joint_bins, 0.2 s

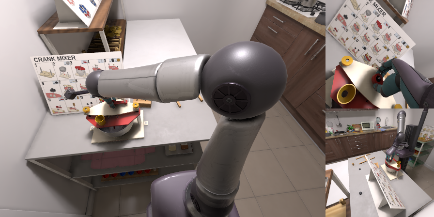R joints -17 15 35 102 -48 43 66, 450 322 157, 2 -1 -100, 98 19 2, 22, tips 15 27 124, 24 66 125, 6 64 125, -10 43 56, -22 42 51. Torso joints 614. Base. Camera 17 146 633, 62 -7 -78, -11 -99 0

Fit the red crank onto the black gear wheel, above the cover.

128 128 128 128 127 128 129 24 125 104 137 130 141 132 128 138 133 128 128 128 128 128 128 128 128 128 128
